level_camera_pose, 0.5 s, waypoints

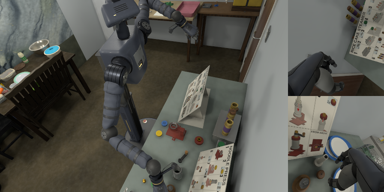R -44 1027 176, -3 100 -1, 29 0 -96, 30, tips 15 16 124, 15 78 125, 6 43 74, -10 41 66, -21 40 59. L 266 722 1154, 32 91 27, -65 0 76, 32, tips 15 -15 124, 15 -79 126, 6 -43 74, -10 -41 66, -22 -39 59. Base. Camera 1963, -12 74 66, 99 15 0
R489757294497600499529500404030t500500500i500500500m500500500r500500500l500500500 L566680538532591527435500576032t500500500i500500500m500500500r500500500l500500500 B500500500

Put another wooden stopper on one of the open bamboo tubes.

R489773294500600500510500400030m500500499 L566680538532591527435500576031t501500500
